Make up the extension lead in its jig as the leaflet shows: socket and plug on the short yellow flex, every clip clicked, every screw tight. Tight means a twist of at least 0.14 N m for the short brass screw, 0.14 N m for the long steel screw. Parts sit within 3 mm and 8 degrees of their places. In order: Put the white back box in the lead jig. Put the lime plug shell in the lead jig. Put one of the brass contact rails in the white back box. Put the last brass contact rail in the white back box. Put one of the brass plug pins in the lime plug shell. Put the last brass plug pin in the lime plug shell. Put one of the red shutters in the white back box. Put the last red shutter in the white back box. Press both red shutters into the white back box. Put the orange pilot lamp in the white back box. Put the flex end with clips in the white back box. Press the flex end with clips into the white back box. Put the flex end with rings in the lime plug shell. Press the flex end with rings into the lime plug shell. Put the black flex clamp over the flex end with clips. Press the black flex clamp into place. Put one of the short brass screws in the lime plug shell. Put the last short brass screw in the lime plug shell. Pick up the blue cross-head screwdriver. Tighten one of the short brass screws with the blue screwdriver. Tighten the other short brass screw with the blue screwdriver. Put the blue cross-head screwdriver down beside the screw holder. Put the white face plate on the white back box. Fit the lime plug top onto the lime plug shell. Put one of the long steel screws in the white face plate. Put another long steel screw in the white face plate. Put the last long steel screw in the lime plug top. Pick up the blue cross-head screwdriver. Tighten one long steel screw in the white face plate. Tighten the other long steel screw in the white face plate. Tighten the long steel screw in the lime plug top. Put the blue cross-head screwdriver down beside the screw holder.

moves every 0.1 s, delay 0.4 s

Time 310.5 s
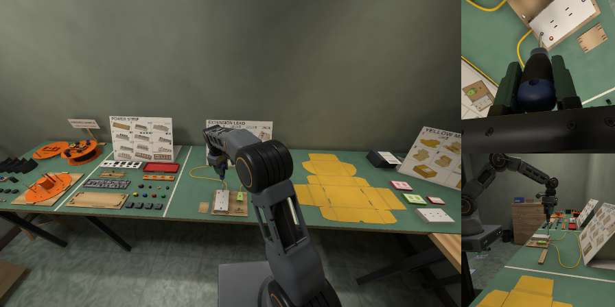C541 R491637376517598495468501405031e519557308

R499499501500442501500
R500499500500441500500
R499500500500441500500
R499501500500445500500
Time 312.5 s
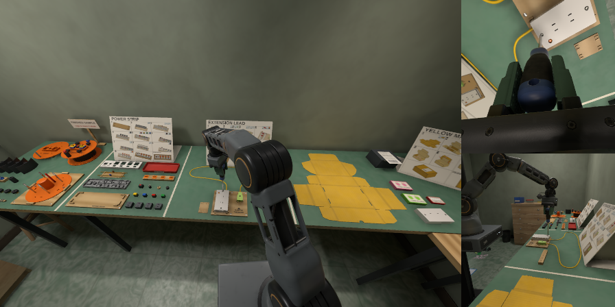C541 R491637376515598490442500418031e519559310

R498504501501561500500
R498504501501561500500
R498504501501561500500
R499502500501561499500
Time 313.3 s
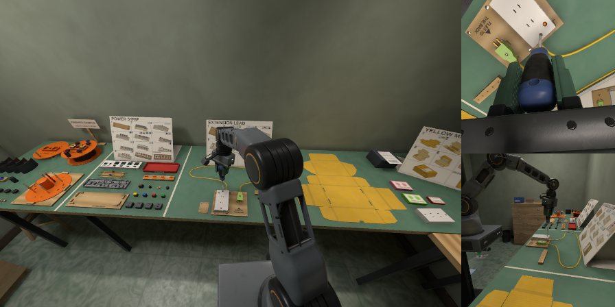C541 R490638376488598487425500566032e524557309

R499502501500535500500
R500502500500513500500
hold
R499502500500500500500
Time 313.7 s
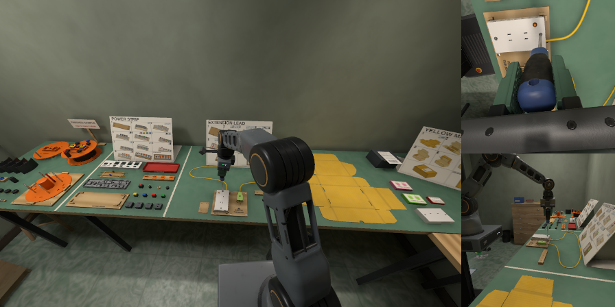C541 R490638376483599502515500599031e526552304

R499501500500499500500
R500499500500493500500
R500496500500485500500
R500495500500468500500
R500497499500451500500
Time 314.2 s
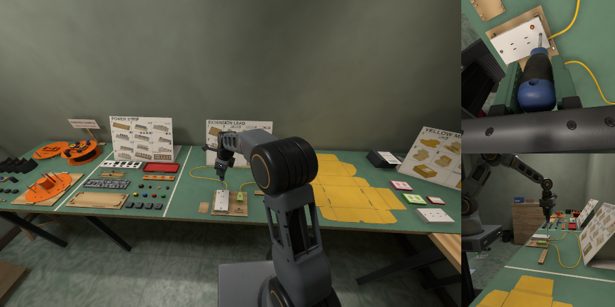C541 R490638376483599505526500596031e527552303

R501499499500443500500
R501499499500441500500
R502500499500441500500
R501500500500441500500
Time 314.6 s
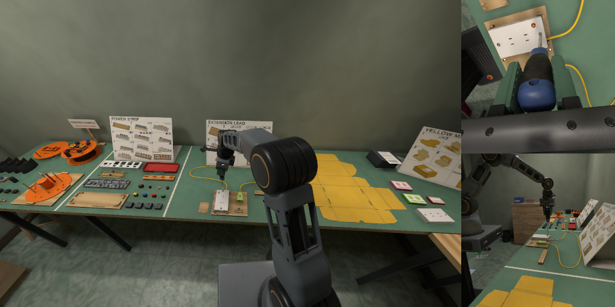C541 R490637376483599499491500600031e526553305

R501500500500441500500
R501500500500441500500
R502500501500442500500
R502500501499442500500
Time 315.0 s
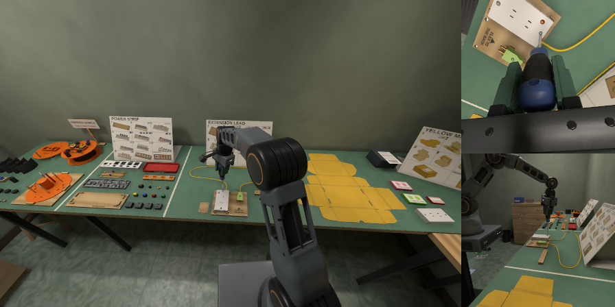C541 R491637375489599488425500566031e525556308

R501499501499441500500
R500500501500441500500
R501500501500442501500
R500500501500442501500
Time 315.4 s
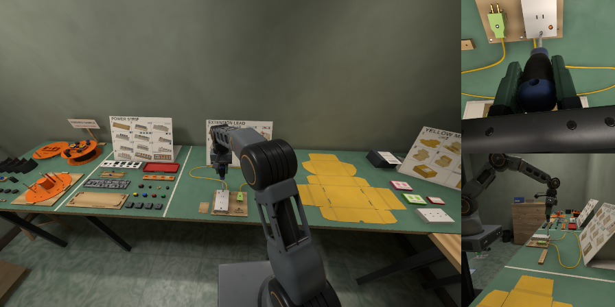C541 R491637376503599484401500484031e522559310

R500499502500442500500
R500500501500441500500
R499500501500441500500
R499500501500442500500
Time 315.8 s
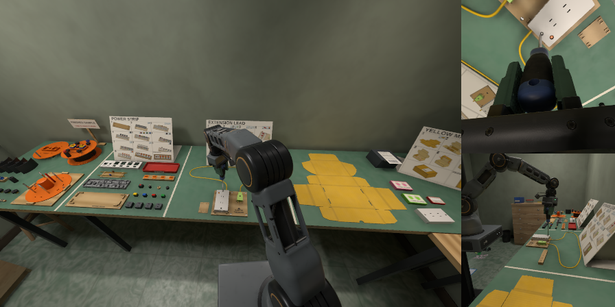C541 R492637376515599493458500409031e519557308

R499500501500442500500
R500500500500441500500
R499499500499441500500
R499500500499446500500
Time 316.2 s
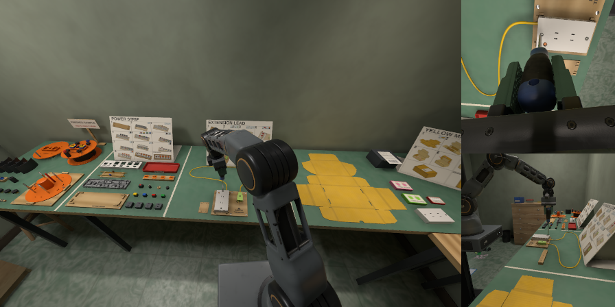C541 R491637377516598508543500410031e520554304

R499504500500466501500
R500506500500491501500
R500505500500522500500
R501503501501547500500
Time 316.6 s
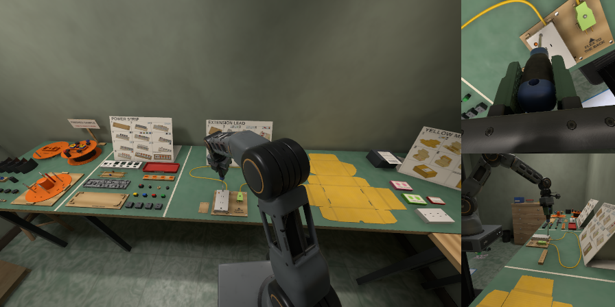C541 R491637377505599516597499475031e523551300

R501503500501559500500
R501502501501561500500
R501502500501561500500
R501502500501561500500
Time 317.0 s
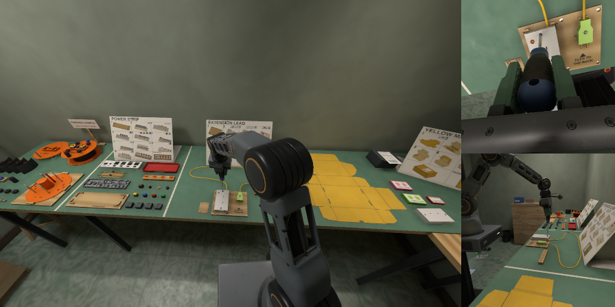C541 R491638377505599516596500471031e522552301

R501502500501561500500
R501502500501561500500
R500502500501561499500
R500502500501561499500
